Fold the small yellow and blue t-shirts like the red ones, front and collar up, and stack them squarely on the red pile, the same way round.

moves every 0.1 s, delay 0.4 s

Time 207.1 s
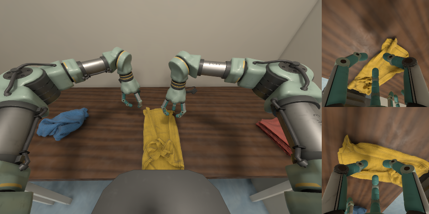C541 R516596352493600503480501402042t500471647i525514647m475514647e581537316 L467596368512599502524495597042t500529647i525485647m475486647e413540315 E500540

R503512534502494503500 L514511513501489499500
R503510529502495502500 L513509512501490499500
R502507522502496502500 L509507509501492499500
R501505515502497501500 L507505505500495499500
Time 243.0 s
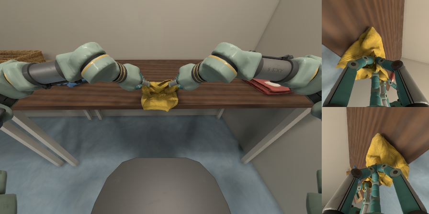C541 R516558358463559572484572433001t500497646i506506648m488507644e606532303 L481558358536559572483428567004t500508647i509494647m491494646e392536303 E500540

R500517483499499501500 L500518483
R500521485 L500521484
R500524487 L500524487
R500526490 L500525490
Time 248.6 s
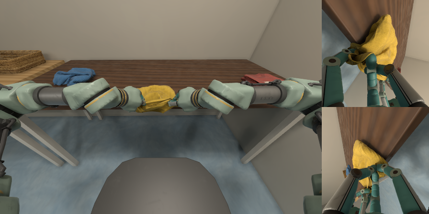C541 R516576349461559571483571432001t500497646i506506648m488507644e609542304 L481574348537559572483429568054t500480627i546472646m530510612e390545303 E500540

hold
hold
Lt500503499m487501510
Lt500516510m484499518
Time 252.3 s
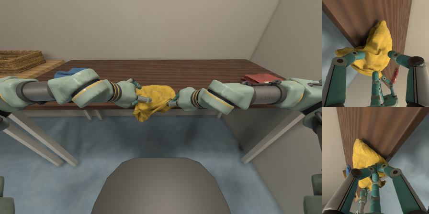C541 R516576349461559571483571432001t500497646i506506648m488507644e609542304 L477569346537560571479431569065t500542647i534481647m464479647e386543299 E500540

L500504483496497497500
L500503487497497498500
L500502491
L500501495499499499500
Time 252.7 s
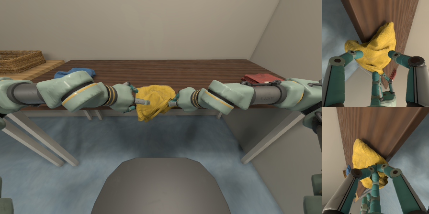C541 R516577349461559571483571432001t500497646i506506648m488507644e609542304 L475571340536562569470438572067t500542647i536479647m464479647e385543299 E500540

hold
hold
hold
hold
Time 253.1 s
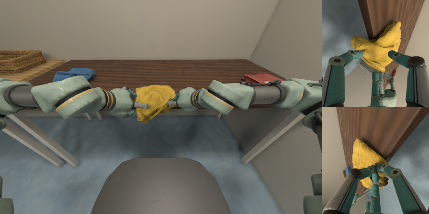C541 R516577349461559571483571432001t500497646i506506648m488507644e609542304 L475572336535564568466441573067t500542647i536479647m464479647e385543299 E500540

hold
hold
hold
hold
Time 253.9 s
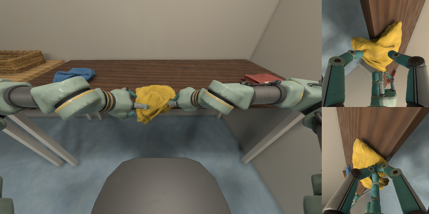C541 R516577349461559571483571432001t500497646i506506648m488507644e609542304 L475572335536564568466441573067t500542647i536479647m464479647e385543299 E500540

hold
hold
hold
hold
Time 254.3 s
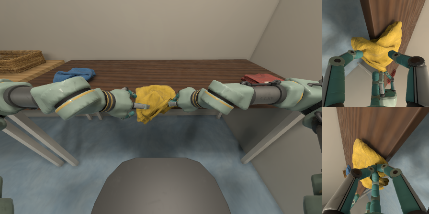C541 R516577349461559571483571432001t500497646i506506648m488507644e609542304 L475572335536564568466441573067t500542647i536479647m464479647e385543299 E500540

hold
hold
hold
L499499499500503501500
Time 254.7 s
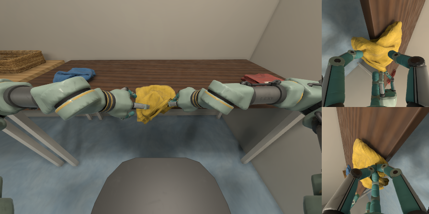C541 R516577349461559571483571432001t500497646i506506648m488507644e609542304 L475572335536564568466441573067t500542647i536479647m464479647e385543299 E500540

L498499499501506502500
L495499500503510504500
L494499501504513505500
L492499501504515506500e482505482
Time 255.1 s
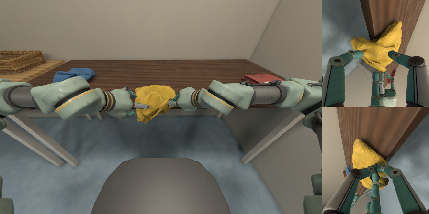C541 R516577349461559571483571432001t500497646i506506648m488507644e609542304 L475572335536564568467441574067t500542647i536479647m464479647e385543299 E500540

L492499501505517506500
L492499500505517507500
L492499500505518507500
L492499500505518507500
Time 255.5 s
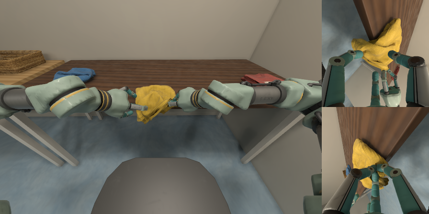C541 R516577349461559571483571432001t500497646i506506648m488507644e609542304 L474572336542564565480437575067t500542647i536479647m464479647e380545295 E500540

L492500500505518506500
L491501499507517506500
L491504498508517506500
L491507498509517506500
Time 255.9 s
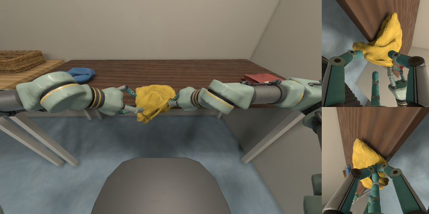C541 R516576349461559571483571432001t500497646i506506648m488507644e609542304 L471572336549564559502432573067t500542647i536479647m464479647e374546288 E500540

L491509497509517506500
L491512497509517506500
L491513496509517506500
L493514496509517506500
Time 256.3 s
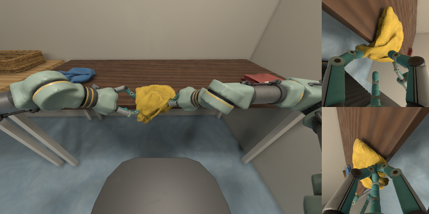C541 R516576349461559571483571432001t500497646i506506648m488507644e609542304 L468574336556563553521426564067t500542647i536479647m464479647e370549282 E500540

L494514496509516506500
L497514497510516506500
L498514497511515505500e496505492
L499514498512515505500
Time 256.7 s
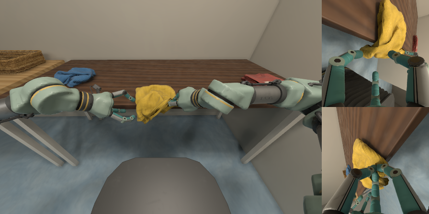C541 R516576349461559571483571432001t500497646i506506648m488507644e609542304 L465578335562562548538422550067t500542647i536479647m464479647e366553276 E500540

L499515497512515505500
L499516498513514505500
L499516498513514505500
L500514498512513505500
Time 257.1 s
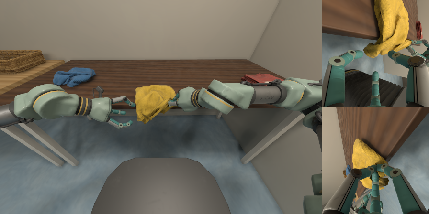C541 R516576349461559571483571432001t500497646i506506648m488507644e609542304 L464583334566561544550420534067t500542647i536479647m464479647e365555274 E500540

L500512498510511504500
L500509499507509503500
L500506499505506502500
L500503499
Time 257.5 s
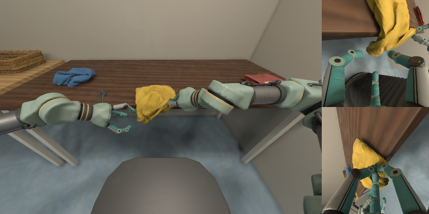C541 R516577349461559571483571432001t500497646i506506648m488507644e609542304 L464590333570558541560420510067t500542647i536479647m464479647e363558271 E500540

hold
hold
hold
L503500500
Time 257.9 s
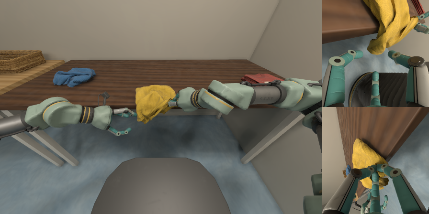C541 R516577349461559571483571432001t500497646i506506648m488507644e609542304 L464592333572557539562422499067t500542647i536479647m464479647e363559271 E500540

L506501501501499501500
L509504502501497501500
L511505503502496501500
L514506504502495501500
L515505504502495502500
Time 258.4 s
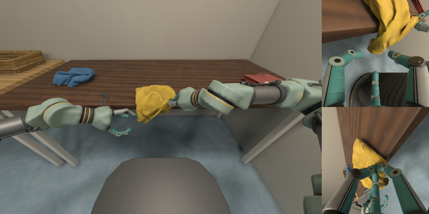C540 R516577349461559571483571432001t500497646i506506648m488507644e609542304 L464593333572557539563422499067t500542647i536479647m464479647e363559271 E500540

L517504504502496502500
L516503505502497501500
L515502505502498501500
L513501504502498501500e511502516
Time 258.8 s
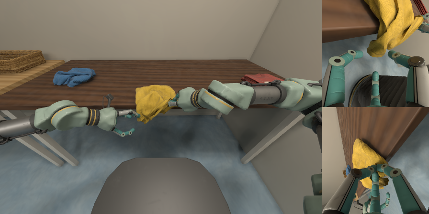C541 R516577349462559571483571432001t500497646i506506648m488507644e609542304 L468595335569557544564423501067t500542647i536479647m464479647e366561276 E500540

L511500503
L508500501
hold
hold
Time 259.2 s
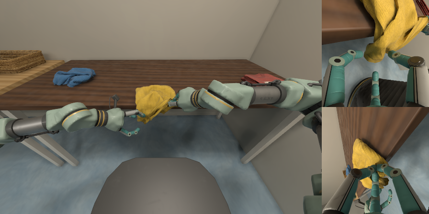C541 R516577349461559571483571432001t500497646i506506648m488507644e609542304 L473597337567558547565424501067t500542647i536479647m464479647e369563282 E500540

L501499499
hold
hold
hold
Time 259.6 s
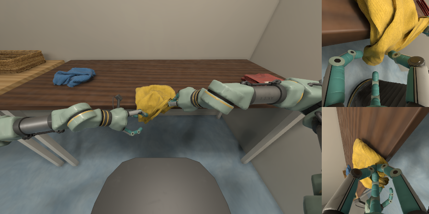C541 R516576349461559571483571432001t500497646i506506648m488507644e609542304 L475597337566557548565424501067t500542647i536479647m464479647e371563284 E500540

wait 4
L503499500t500498500i498501500m502501500
L505500501t500495500i495502500m504502500
L507500502m504502500
L507500503t500495500i495503500m504502500
L507500503t500495500i496503500m504502500
L506500503t500495500i496503500m504503500
L506500503t500495500i495503500m504503500
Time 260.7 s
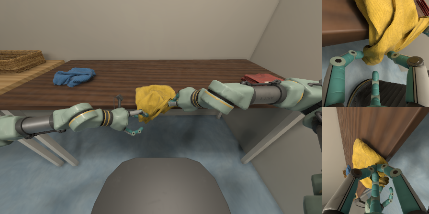C541 R516576349461559571483571432001t500497646i506506648m488507644e609542304 L477597338566557548565424501060t500538647i532481647m467481647e372563285 E500540

Lt500495500i495503500m504502500
L503499502t500495500i495503500m504502500
L502499502t500495500i495503500m504502500
Lt500495500i495503500m504502500
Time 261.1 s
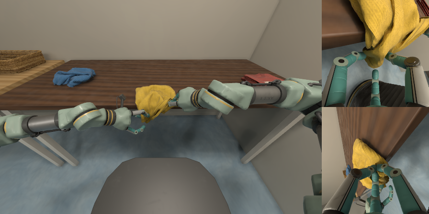C541 R516576349461559571483571432001t500497646i506506648m488507644e609542304 L479598339566557548565424501048t500532647i527484647m471484647e374564288 E500540

L501499501t500495500i495503500m504502500
Lt500495500i495503500m504502500
Lt500495500i495503500m504503500
L501498499t500495500i495503500m504503500
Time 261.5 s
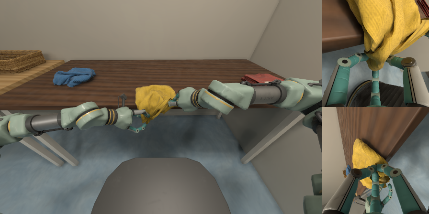C541 R516576349461559571483571432001t500497646i506506648m488507644e609542304 L479598340566557548565424501036t500526647i522488647m476486647e374564288 E500540

Lt500495500i495503500m504503500
L500497499t500495500i495503500m505502500
L499498499t500495500i495503500m505502500
L499498499t500495500i495503500m505502500
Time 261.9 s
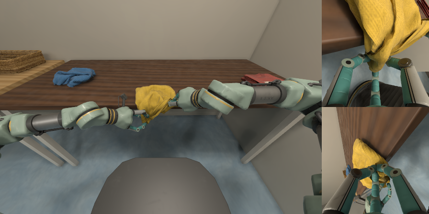C541 R516576349461559571483571432001t500497646i506506648m488507644e609542304 L479598341566557548565424501024t500519647i516491647m480489647e374564289 E500540

L500498499t500495500i495503500m505503500
L500498499t500495500i494503499m505503500
Lt500494500i494503499m505503500
L499498499t500493500i494504499m505503500
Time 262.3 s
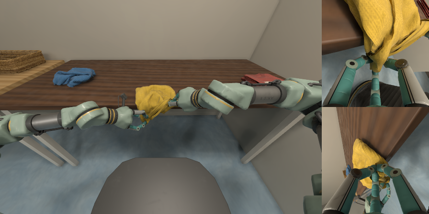C541 R516576349461559571483571432001t500497646i506506648m488507644e609542304 L479597341566557548565424501012t500513647i510494647m486491647e374564288 E500540

Lt500492498i497502498m506504499
Lt500497498m507504499
L500498499m507505498
Lt500496498i496504498m504503498
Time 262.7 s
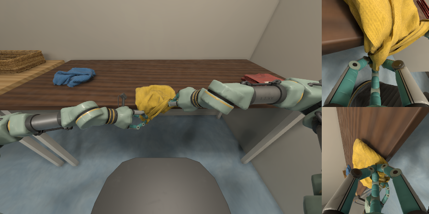C541 R516576349461559571483571432001t500497646i506506648m488507644e609542304 L479597340566557548565424501005t500510649i508494649m490494648e374564288 E500540

Lt500483492i481512488m517511488
Lt500472482i468519473m530518473
Lt500465473i460524459m538523459
hold
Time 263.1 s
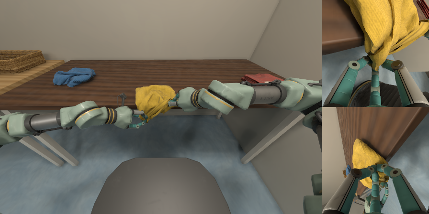C541 R516576349461559571483571432001t500497646i506506648m488507644e609542304 L479597340566557548565424501004t500510648i509494649m492495649e374563288 E500540

Lt500466474m538523460
hold
hold
L500498499500499500500
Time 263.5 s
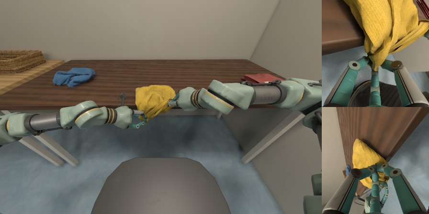C541 R516576349461559571483571432001t500497646i506506648m488507644e609542304 L479597340566557548565424501002t500508648i508494648m493495648e374563288 E500540

L500496497498498499500
L500492493496496497500
L500487490494494495500
L499482488492492493500
L499479490490491492500
L499476492488489491500
L499477495488488491500
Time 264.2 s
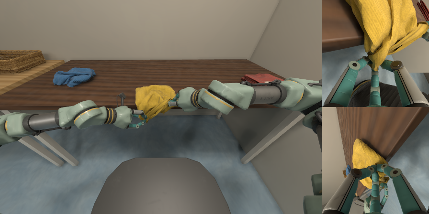C541 R516576349461559571483571432001t500497646i506506648m488507644e609542304 L479595339566557549563422507002t500508648i508494648m493495648e374563288 E500540

L499478497489487492500e502490503
L499480499489487492500
L499479500489486492500
L499479500489486492500
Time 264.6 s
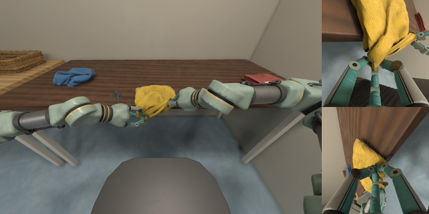C541 R516576349461559571483571432001t500497646i506506648m488507644e609542304 L478588336566557549553419525002t500508647i508494648m493495648e373561287 E500540

L498479501490486492500i461524460
L498480501490486492500
L498481502490486492500
L498482504491486492500
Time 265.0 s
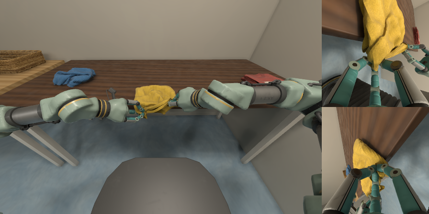C541 R516576349461559571483571432001t500497646i506506648m488507644e609542304 L477581336563558552539419543002t500508647i508494648m493495648e374558288 E500540

L498482508492485492500
L497483512492484492500
L497484515492484492500
L498486516493486493500
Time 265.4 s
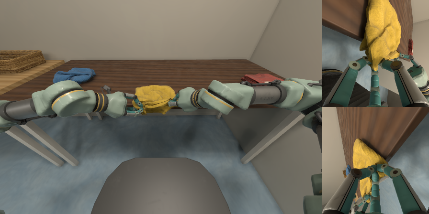C541 R516577349461559571483571432001t500497646i506506648m488507644e609542304 L476575337559558555523422558002t500508647i508494648m493495648e375555290 E500540

L498488515494488494500
L498491512496491495500
L499493509497493496500
hold
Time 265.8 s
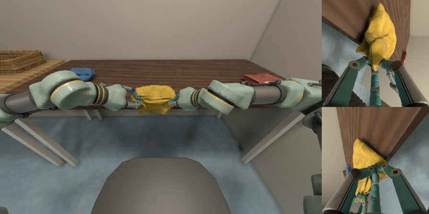C541 R516577349461559571483571432001t500497646i506506648m488507644e609542304 L475570342555559560506426567001t500508647i508494648m494494648e377554292 E500540

hold
hold
hold
hold
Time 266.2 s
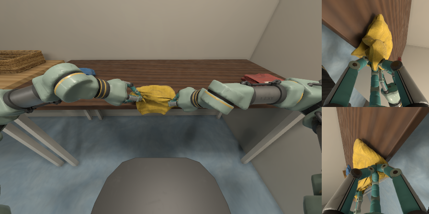C541 R516576349461559571483571432001t500497646i506506648m488507644e609542304 L475568346552559562494430571001t500508647i508494648m494494648e379553294 E500540

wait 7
Rt500524482i468479468m529483477
Rt500498495i492493489m508495493
Rt500472501i521510498m483509501
Rt500462501i530516500m476515503
Rt500464501i532518502m473517504
Rt500483500i517510501m485509502
Rt500496500i506503500m495503500
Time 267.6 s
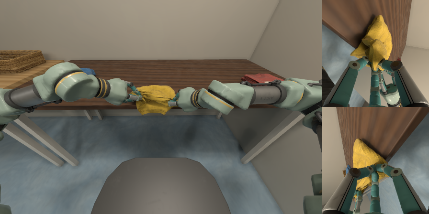C541 R516576349461559571483571432008t500489645i509505644m487506643e609542304 L475568346552559562494430571001t500508647i508494648m494494648e379553294 E500540

Rt500502500
Ri499500500
R500499498
hold
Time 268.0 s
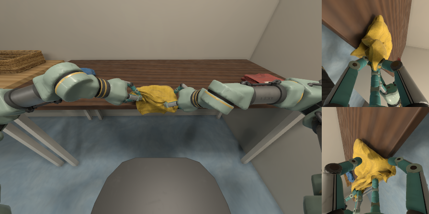C541 R516577349461559571483571432070t500456647i537521647m463521647e609542304 L475568346552559562494430571001t500508647i508494648m494494648e379553294 E500540

R500499497
R500498497
R500498496500499500500
R501498496500498500500
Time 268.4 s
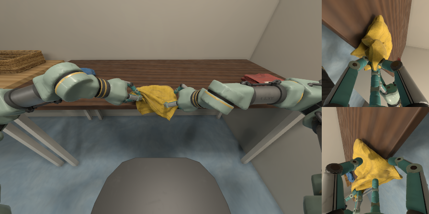C541 R516577349461559571483571432069t500458646i537521647m463521647e609542304 L475568346552559562494430571001t500508647i508494648m494494648e379553294 E500540

R501498495500497499500
R502498494500497499500
R502498492499497500500
R502498491499496500500
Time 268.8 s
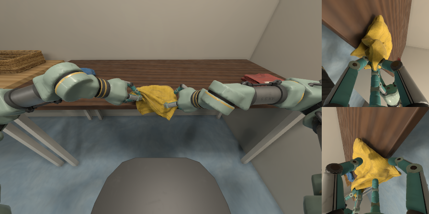C541 R516576348461559571484571432068t500458646i536521647m463521647e609542303 L475568346552559562494430571001t500508647i508494648m494494648e379553294 E500540

R503498491499495499500
R503497491500492498500e510498491
R504496490500490497500
R505496489500489497500
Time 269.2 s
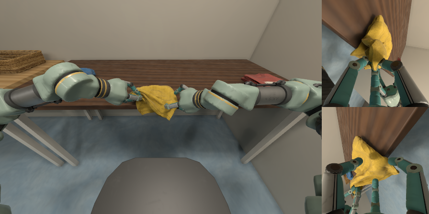C541 R517576345458560569487571431068t500458646i536521647m463521647e611542302 L475568346552559562494430571001t500508647i508494648m494494648e379553294 E500540

R506496489499489497500
R506496490499490497500
R506495490500490497500
R505495491500491498500
